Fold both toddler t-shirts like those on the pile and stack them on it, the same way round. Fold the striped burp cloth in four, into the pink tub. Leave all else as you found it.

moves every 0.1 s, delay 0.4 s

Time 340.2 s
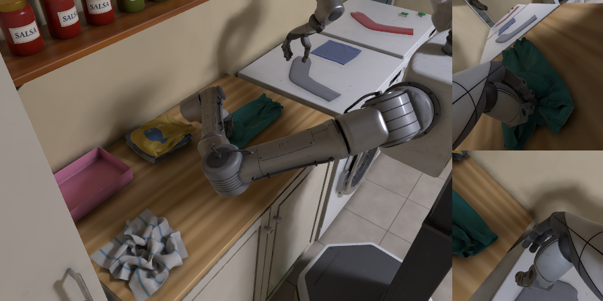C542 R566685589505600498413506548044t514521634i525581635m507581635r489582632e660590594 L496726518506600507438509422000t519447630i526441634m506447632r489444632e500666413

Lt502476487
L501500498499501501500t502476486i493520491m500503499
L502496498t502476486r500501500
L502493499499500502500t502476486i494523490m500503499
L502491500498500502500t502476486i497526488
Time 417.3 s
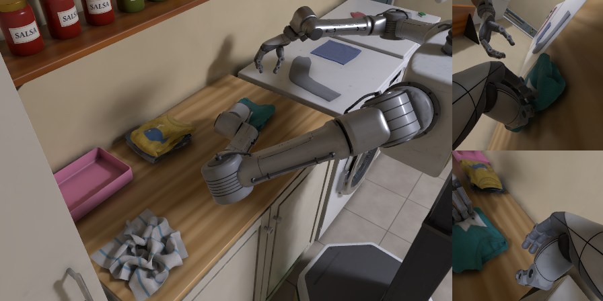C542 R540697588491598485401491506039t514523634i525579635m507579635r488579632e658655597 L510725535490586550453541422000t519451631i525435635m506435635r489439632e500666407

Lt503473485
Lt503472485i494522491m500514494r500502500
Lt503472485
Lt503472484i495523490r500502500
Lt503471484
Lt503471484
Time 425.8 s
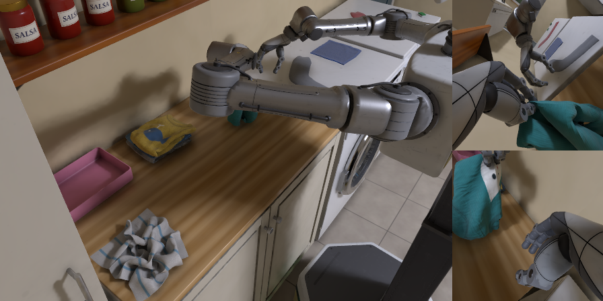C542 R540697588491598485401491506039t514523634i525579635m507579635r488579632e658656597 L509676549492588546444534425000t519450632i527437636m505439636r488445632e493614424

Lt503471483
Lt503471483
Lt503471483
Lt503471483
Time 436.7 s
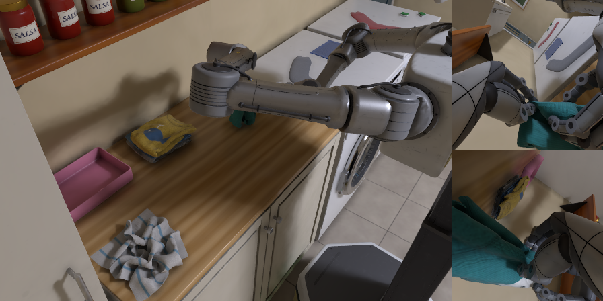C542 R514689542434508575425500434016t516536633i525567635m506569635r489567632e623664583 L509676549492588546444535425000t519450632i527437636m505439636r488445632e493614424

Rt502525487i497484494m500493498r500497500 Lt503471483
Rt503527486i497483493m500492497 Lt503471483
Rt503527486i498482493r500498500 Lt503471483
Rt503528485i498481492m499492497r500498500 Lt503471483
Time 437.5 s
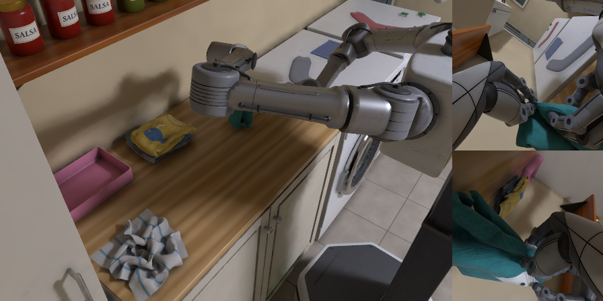C542 R514689542434508575425500434001t518546631i524564634m507564633r489562632e623664583 L509676549492588546444535425000t519450632i527437636m505439636r488445632e493614424

Rt503529485m500491497 Lt503471483
Rt503529485i496480492 Lt503471483
Rt503529485m500490496r500499500 Lt503471483
Rt503530484r500498500 Lt503471483
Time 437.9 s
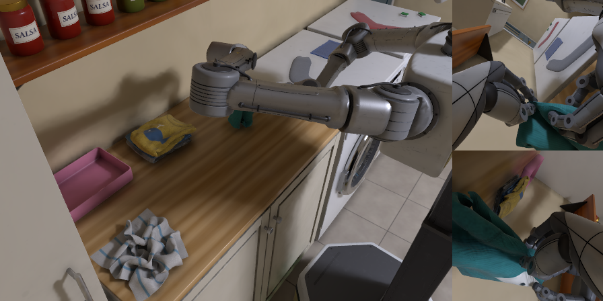C542 R514689542434508575425500434001t518546631i525563634m506564634r489561632e623664583 L509676549492588546444535425000t519450632i527437636m505439636r488445632e493614424

Rt503530484i497479491m500490496 Lt503471483
Rt503530484 Lt503471483
R502498500500500499500t504530484i498478491 Lt503471483
R504496499498499498500t504531484 Lt503471483
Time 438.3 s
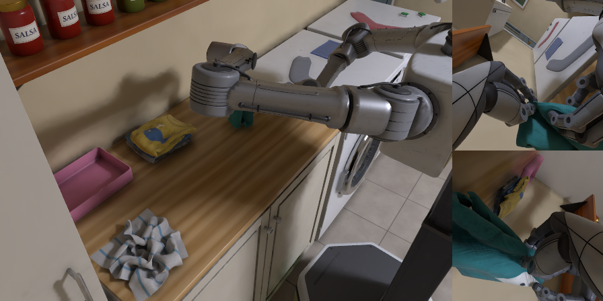C542 R514689542434508575425500434001t518546632i524563635m506563634r489560632e623664583 L509676549492588546444535425000t519450632i527437636m505439636r488445632e493614424

R507495499496497497500t504531484 Lt503471483
R508494499495497496500t504532483m500489495r500498499 Lt503471483
R507493499495497495500t504532483 Lt503471483
R507493499495497496500t504532483m499488495 Lt503471483
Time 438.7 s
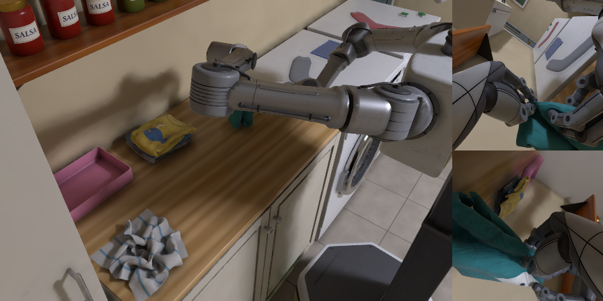C542 R514689542434509575425501434000t518546632i526562635m506563635r489559632e623663583 L509676549492588546444535425000t519450632i527437636m505439636r488445632e493614424

R507493499496497496500t504532483e505486507 Lt503471483
R506493499496497496500t504532483i492479491e504484507 Lt503471484
R506493499495497495500t504532482 Lt503471484
R506493500495497495500t504532483i495477490r500499500 Lt503471483
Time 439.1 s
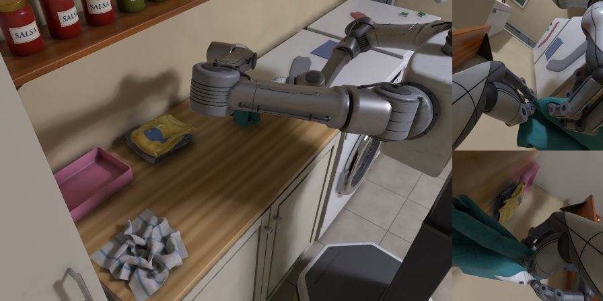C542 R517687541432519571428501431000t518547632i529561635m507563635r489558631e625660586 L509676549492588546444535425000t519450632i527437636m505439636r488445632e493614424

R506492500495497495500t504532482i501475489 Lt503471483
R506492500495497495500t504531482 Lt503471483
R506491500496497495500t504531482 Lt503471483
R506491500496498495500t504531482 Lt503471483
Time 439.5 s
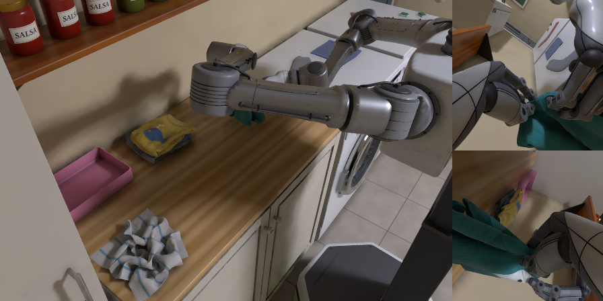C542 R519685541430528566431501427000t518548632i519564636m506561635r489557631e627653589 L509676549492588546444535425000t519450632i527437636m505439636r488445632e493614424

R505491499495497495500t504531482 Lt503471483
R505491500495497495500t504531482 Lt503471484
R505491500496498495500t504531483 Lt503471484
R504494500497499497500t504531483 Lt503471484
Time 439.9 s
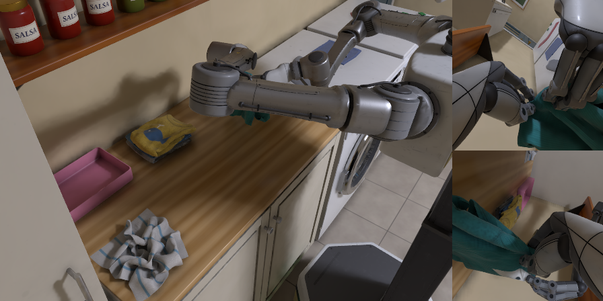C542 R521682541430537561435501424000t518548632i519565636m505561634r489557631e630647592 L509676549492588546444535425000t519450632i528437636m505439636r488445632e493614424

Rt504531483 Lt503471484
Rt504531483 Lt503471483m500513494
Rt504531482 Lt503471483
Rt504531482 Lt503471483
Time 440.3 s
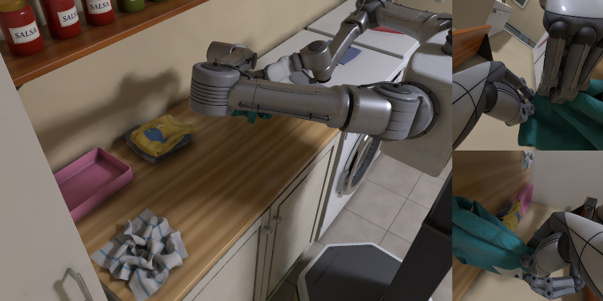C542 R522680541431546556437501422000t518548632i519565636m505561635r489557631e632639594 L509676549492588546444535425000t519450632i528437636m505439636r488445632e493614424

Rt504531482 Lt503471483
Rt504531483 Lt503471483
Rt504531483 Lt503471483
Rt504531482 Lt503471483
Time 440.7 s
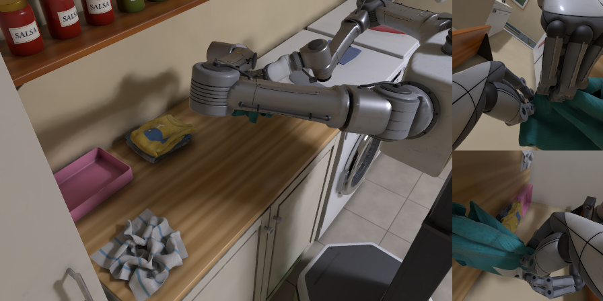C542 R522680541431547555437500422000t518548632i519565636m505561635r489557631e632639594 L509676549493588546444535425000t519450632i528437636m505439636r488445632e493614424

Rt504531482 Lt503471483
Rt504531482 Lt503471483
Rt504531483 Lt503471483
Rt504531483 Lt503471483
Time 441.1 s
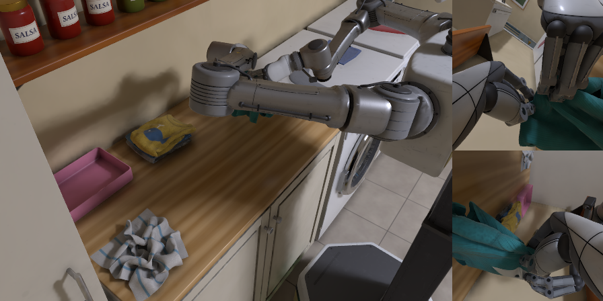C542 R523680541431547555437500422000t518548632i519565636m505561635r489557631e632639594 L509676549493588546444535425000t519450632i528437636m505439636r488445632e493614424

Rt504531482 Lt503471483
Rt504531482 Lt503471483
Rt504531482 Lt503471483
Rt504531483 Lt503471483
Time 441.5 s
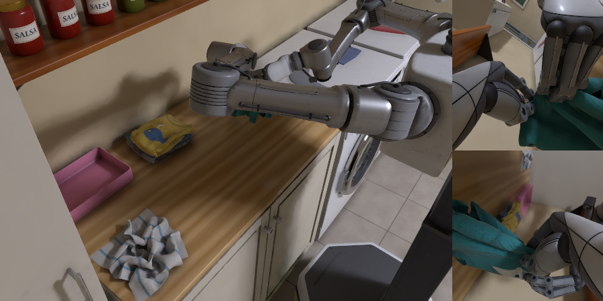C542 R522680541431547555437500422000t518548632i519565636m505561635r489557631e632639594 L509676549493588546444535425000t519450632i528437636m505439636r488445632e493614424

Rt504531483 Lt503471483
Rt504531482 Lt503471483
Rt504531482 Lt503471483
Rt504531482 Lt503471483
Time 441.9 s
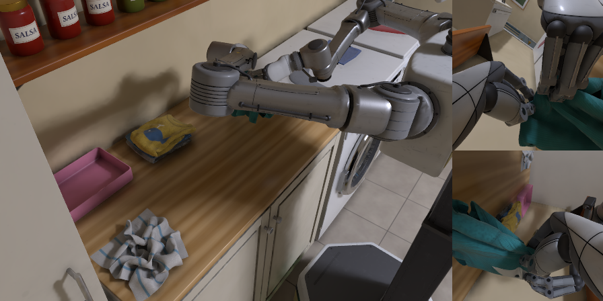C542 R522680541431547555437500422000t518548632i519565636m505561635r489557631e632639594 L509676549493588546444535425000t519450632i528437636m505439636r488445632e493614424

Rt504531483 Lt503471483
Rt504531483 Lt503471483
R501500498501500501500t504531482 Lt503471483
R499503498503501503500t504531482 Lt503471483
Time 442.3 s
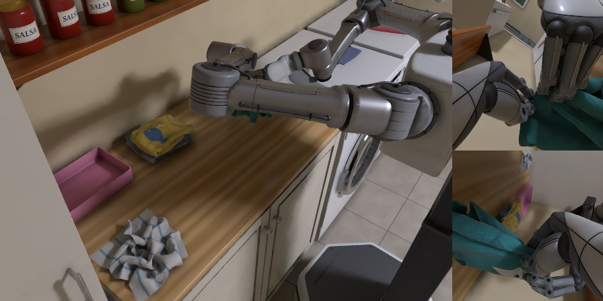C542 R522680541431547555437500422000t518548632i519565636m505561635r489557631e632639594 L509676549493588546444535425000t519450632i528437636m505439636r488445632e493614424

R497508498505503506500t504531482 Lt503471483
R497510498506504507500t504531483 Lt503471483
R496510498507504508500t504531482 Lt503471483
R496509498507504508500t504531482 Lt503471483
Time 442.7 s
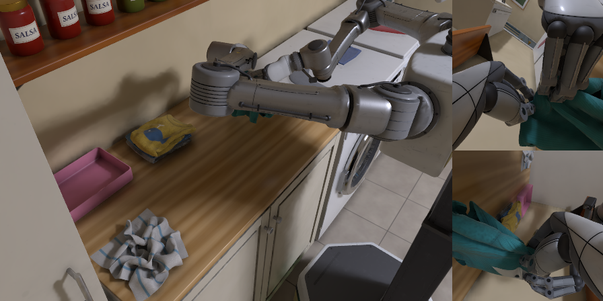C542 R522680541431546556437500422000t518548632i519565636m505561635r489557631e632639594 L509676549492588546444535425000t519450632i528437636m505439636r488445632e493614424

R496509498507504507500t504530483e491520491 Lt503471483
R495508499507504506500t502522489i502479492m500493497r500501500 Lt503471483
R494508500506504506500t500505498i504488496m501498499r500504500 Lt503471483
R494507500506504506500t498491502i504498499m501502501r500507500 Lt503471483
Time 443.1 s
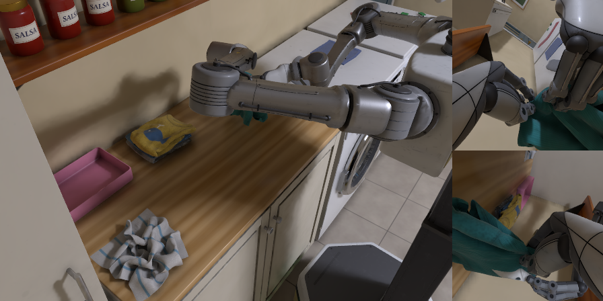C542 R520684541430534563433500426000t518548632i519565636m505561635r489557631e630648591 L509676549492588546444534425000t519450632i528437636m505439636r488445632e493614424

R495506501507504506500t498491502i503498499r500505500 Lt503471483
R496505500507504506500t498488502i502503500m500505501r500506500 Lt503471483
R497504500506503506500t499493501i501501500m500502500r500502500 Lt503471483
Rt499495500i500504500m500504500r500504500 Lt503471483
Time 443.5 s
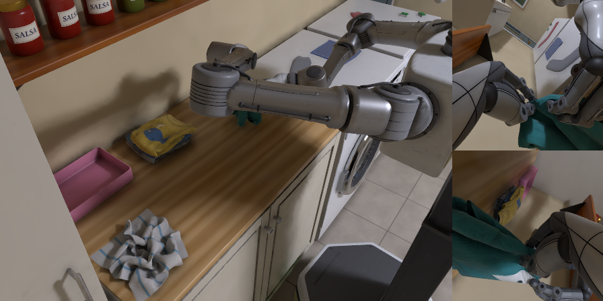C542 R517687541432521570429500430000t518546633i523564636m506561635r489559631e626657587 L509676549492588546444535425000t519450632i528437636m505439636r488445632e493614424

R501499500501501501500t500497499i500505500m500504499r500505500 Lt503471483
Ri500504500 Lt503471483
R501499499t500499500m500502500 Lt503471483
Lt503471483
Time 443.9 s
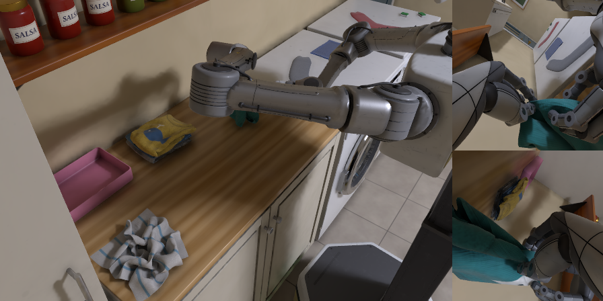C542 R515689542434509575425500434014t516534635i525564635m506565636r489565631e624663583 L509676549492588546444535425000t519450632i528437636m505439636r488445632e493614424

Rt500498500i500502500m500502500r500502500 Lt503471483
Rt500497500i500503500m500503500r500503500 Lt503471483
R502499499 Lt503471483
Lt503471483
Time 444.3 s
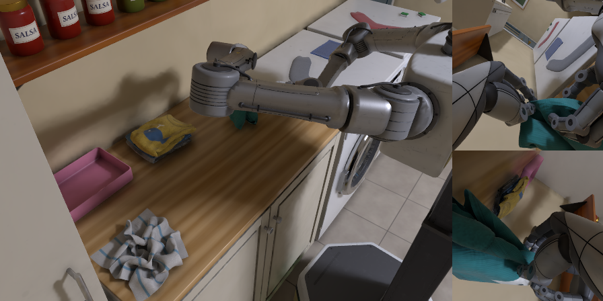C542 R515689541434509575425500434020t515532634i525569635m506569635r489570631e623664583 L509676549492588546444535425000t519450632i528437636m505439636r488445632e493614424

Rt500499500i500502500m500501500r500501500 Lt503471483
R502499500t500497500i500503500m500503500r500503500 Lt503471483
R502499499t500499500i500501500m500501500r500501500 Lt503471483
R503499499t499496500i500504500m500504500r500504500 Lt503471483
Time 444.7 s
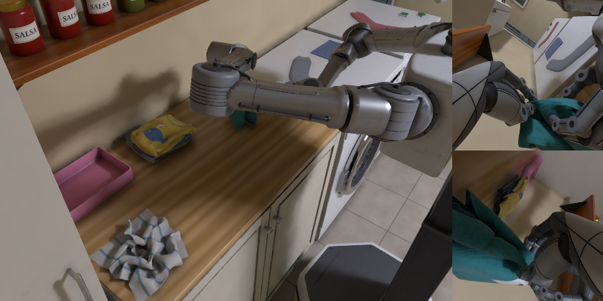C542 R515689541434509575425500434026t515529634i525571635m506572635r489573631e623664583 L509676549492588546444535425000t519450632i528437636m505439636r488445632e493614424

R503499498t500498500i500502500m500502500r500501500 Lt503471483
R503499498t499495500i500505500m500505500r500504500 Lt503471483
R503499498t500499500i500501500m500501500r500501500 Lt503471483
R504499498t499496500i500504500m500504500r500504500 Lt503471483
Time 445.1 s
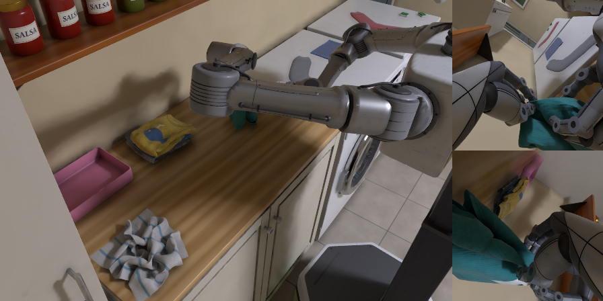C542 R515689541434509575425500434030t515528634i525574635m506574635r489575631e623664583 L509676549492588546444535425000t519450632i528437636m505439636r488445632e493614424

R504499498t500499500i500501500m500501500r500501500 Lt503471483
R505499497499501500500t499496500i500504500m500504500r500504500 Lt503471483
R507499495498502499500t500499500i500501500m500501500r500501500e497499499 Lt503471483
R510498492498502498500t499496500i500504500m500504500r500504500 Lt503471483
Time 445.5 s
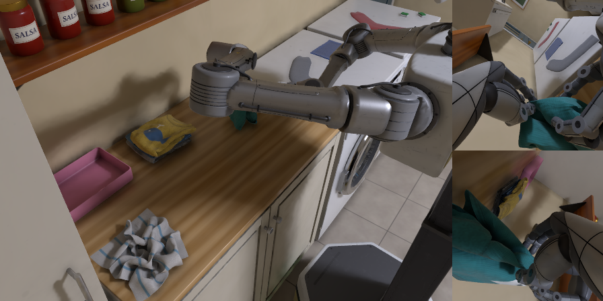C542 R516689540434509575425500434037t514524634i525578635m506578635r489578631e623664583 L509676549492588546444535425000t519450632i528437636m505439636r488445632e493614424

R513498490498502498500t500499500i500501500m500501500r500501500 Lt503471483
R516498488498503499500t499496500i500504500m500504500r500504500 Lt503471483
R517498487498503499500t500499500i500501500m500501500r500501500 Lt503471483
R518499486498503498500t499496500i500503500m500503500r500504500 Lt503471483
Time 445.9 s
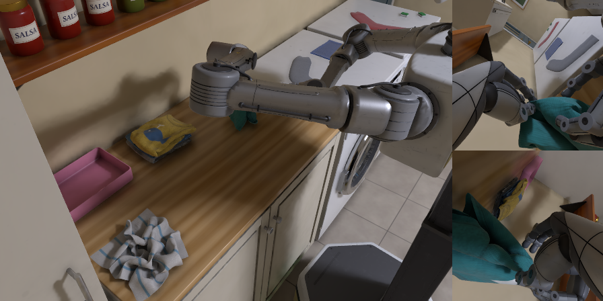C542 R518689539436511576424500435043t514521634i525581635m506581635r489581631e623665583 L509676549492588546444535425000t519450632i528437636m505439636r488445632e493614424

R517499486498502498500m500502500e498505496 Lt503471483
R512499491r500502500 Lt503471483
R505499497 Lt503471483
Lt503471483
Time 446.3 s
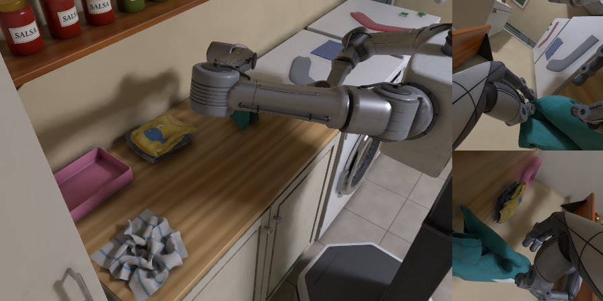C542 R525688534439515578422500438049t513518634i525584635m507584635r489584631e623667581 L509676549492588546444535425000t519450632i528437636m505439636r488445632e493614424

Lt503471483
Lt503471483
Lt503471483
Lt503471483
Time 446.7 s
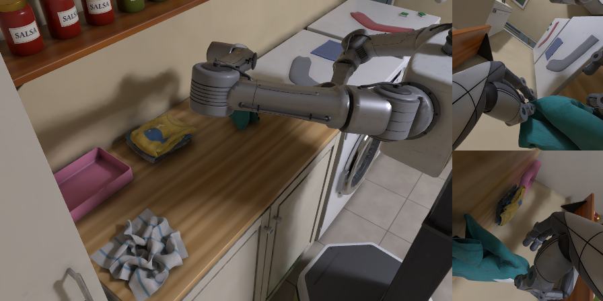C542 R529688531440517578421500439054t513515634i525586635m507586635r489587631e623669580 L509676549492588546444535425000t519450632i528437636m505439636r488445632e493614424

Lt503471483
Lt503471483
Lt503471483
Lt503471483
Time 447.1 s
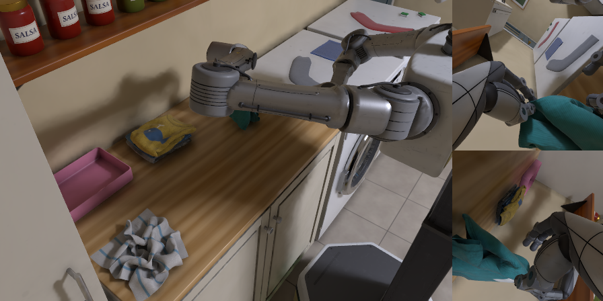C542 R529688531440517578421500439054t513515634i525586635m507586635r489587631e622669580 L509676549492588546444535425000t519450632i528437636m505439636r488445632e493614424

Lt503471483
Lt503471483
Lt503471483
Lt503471483
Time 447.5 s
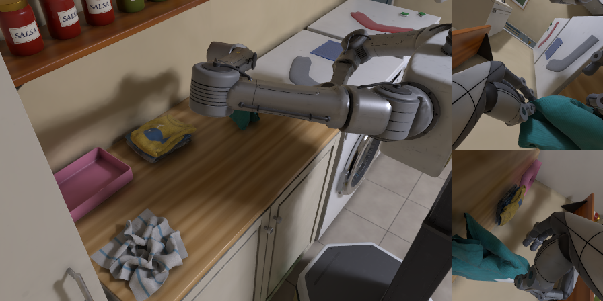C542 R529689531440517578421500439054t513515634i525586635m507586635r489587631e622669580 L509676549492588546444535425000t519450632i528437636m505439636r488445632e493614424

Lt503471483
Lt503471483
Lt503471483
Lt503471483
Lt503471483
R507498501498501499500t500501500 L502497499499500501500t503471483
R517497505494503496500 L502494499497500501500t503471483
R524496508491505494500i499499500m500499500r500499500 L501492498496500502500t503471483
R525495508490505494500 L500491497495501502500t503471483
R524496509490505494500t500502500r500498500e514496509 L499493495495501502500t503471483
R522497510490505494500t500501500i500499500m500499500r500499500 L498495494495500502500t503471483
R519497511491505494500t500502500r500499500 L496496493496500502500t503471483
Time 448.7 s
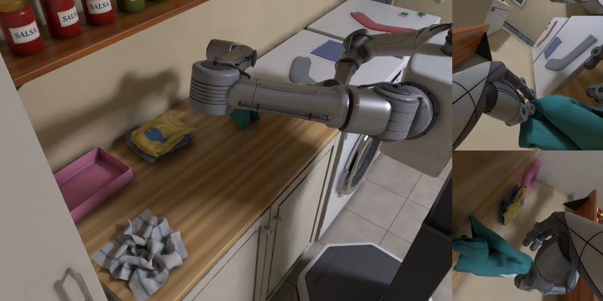C542 R533688532443524579419500441053t513516634i525586635m507586635r489587631e624669581 L509675549492589544443532424000t519450632i528437636m505439636r488445632e493613424

R518497512491505494500t500501500m500499500r500499500 L495497490496501501500t503471483
R516497514489505494500t500502500i500499500 L493498485496501501500t503471483
R513497516487505495500t500506499i500497500m500498500r500499500 L491499481496501501500t503471483
R512497516485504496500t500501500i500499500m500499500r500499500e524488513 L490498477496501501500t503471483
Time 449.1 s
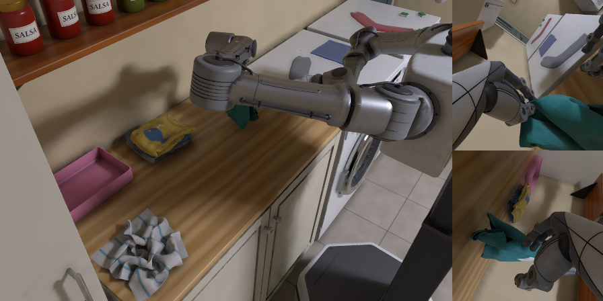C542 R543688537451541577415500447051t513517634i525584635m507585635r489585631e631668585 L507672547489592538442525423000t519450632i528437636m505439636r488445632e494610424

R513497516484504496500i500499500m500499500r500499500 L488499473496500501500t503471483
R513497517484504496500m500499500r500498500 L487499470496500501500t503471483e501497480
R512498517485504496500i500499500 L485499467495501501500t503471483e501498480
R511498518485504496500t500502500 L485499466495501501500t503471483e502498478
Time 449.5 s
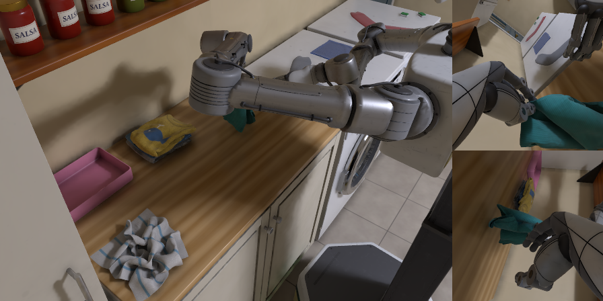C542 R549688543461558572412498453045t514521634i525582635m507583635r489584631e639666589 L503672540489594533440520422000t519450632i528437636m505439636r488445632e494610420

R510499518485505496500t500501500m500499500 L485499465496501501500t503471483
R510499518485505496500t500502500i500499500r500499500 L486499466496501501500t503471483
R509499518484504496500m500499500 L486499467496500501500t503471483
R508499519484504496500r500498500 L488499469496500501500t503471483
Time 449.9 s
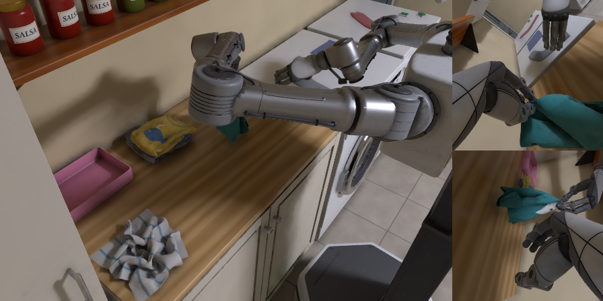C542 R554688550469575558409494459046t513520634i525582635m506582635r489582631e650660594 L497672526487595527440514422000t519450632i528437636m505440636r488445632e494609410

R508499520485504496500i500499500m500499500r500499500 L489498471495501501500t503471483
R507500521485504496500t500502500r500499500 L491499474495501501500t503471483e504495488
R505501521485504496500t500506499i500497500m500498500r500499500 L493499478496501501500t503471483
R504501522484504496500t500501500i500499500m500499500 L495499483496501501500t503471483
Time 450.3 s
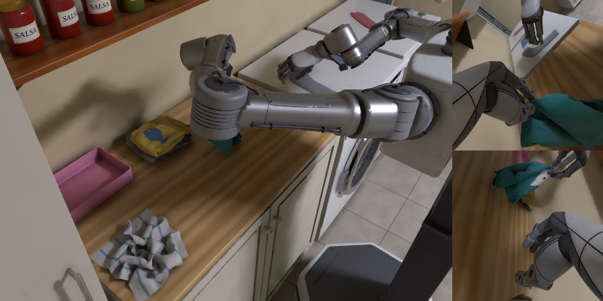C542 R558688557478589541406491467043t514521634i525581635m506581635r489581631e662654598 L491672512486596523439510421000t519450632i528437636m505440636r488445632e496608399

R503501522484505496500i500499500m500499500r500499500 L497499488495500501500t503471483
R502500518488504498500 L501500493496500502500t503471483
L504501498497500502500t503471483
R502499502499500500500 L507503501497500502500t503471483
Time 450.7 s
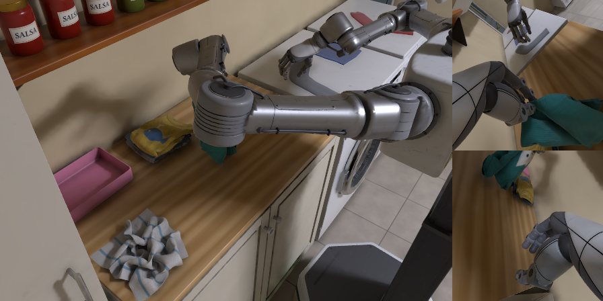C542 R561689565486597521404491475038t514525634i525579635m506580635r489580631e671647599 L487672501485597517438504422000t519450632i528437636m505440636r488445632e498607392

R501499499 L508506503497500502500t503471483
L509510505497501503500t503471483
L510512507497500503500t503471483
L510512508497500502500t503471483
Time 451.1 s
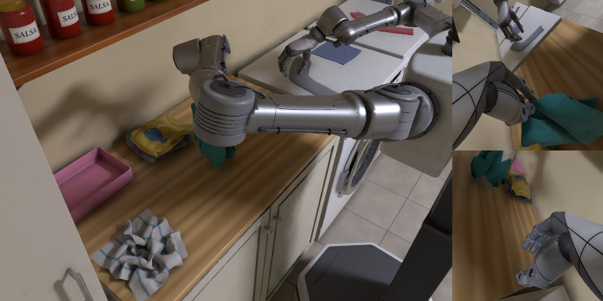C542 R561690571489599507402491480039t514523634i524579635m506579635r489579631e675643600 L487673498483598512438498422000t519450632i528437636m505440636r488445632e499606391

L510512508498500502500t503471483
L510512509498500502500t503471483
L510512509498500502500t503471483e496503517
L510513510t503471483e496503518
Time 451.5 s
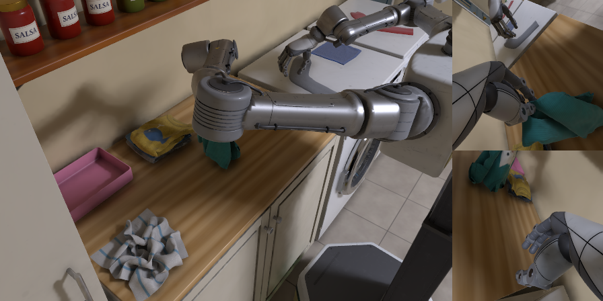C542 R561690571490599507402491480039t514523634i524579635m506579635r489579631e675643600 L490677501479598507438493422000t519450632i528437636m505440636r488445632e498606395

L512513512499500501500t503471483
L513514513499500502500t503471483
L514514514499500502500t503471483
L514515515499500501500t503471483
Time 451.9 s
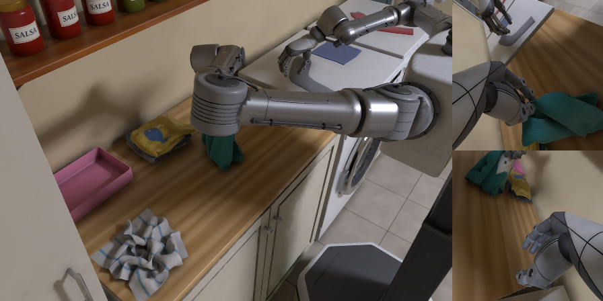C542 R561690571489599507402491480039t514523634i524579635m506579635r489579631e675643600 L493683505477597504438488423000t519450632i528437636m505440636r488445632e496608400

L514516516499500501500t503471483
L515517517499500501500t503471483
L517518518499500502500t503471483
L514514514t503471483e499508522
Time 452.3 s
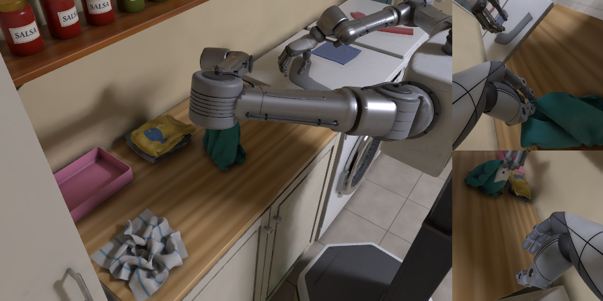C542 R561690571490599507402491480039t514523634i524579635m506579635r489579631e675643600 L499690511475597502438486423000t519450632i528437636m505440636r488445632e494610407

L507506506t503471483
L502500500t503471483
Lt503471483
Lt503471483
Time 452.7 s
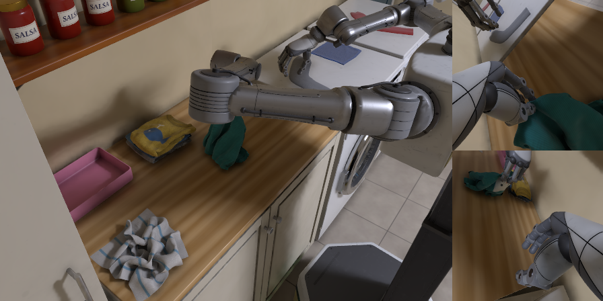C542 R561690571490599507402491480039t514523634i524579635m506579635r489579631e675643600 L505698519474596500438483423000t519450632i528437636m505440636r488445632e493614417

Lt503471483
Lt503471483
L500499500t503471483
R500499498 Lt503471483
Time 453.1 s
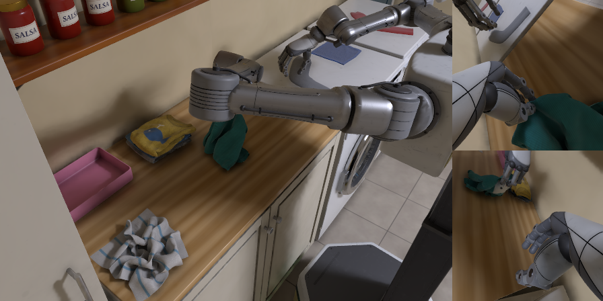C542 R561690571489599507402491480039t514523634i524579635m506579635r489579631e675643600 L505698519473596500438483423000t519450632i528437636m505440636r488445632e493615420

L500499499t503471483
Lt503471483
Lt503471483
L501500500t503471483
L504505503499500500500t503471483
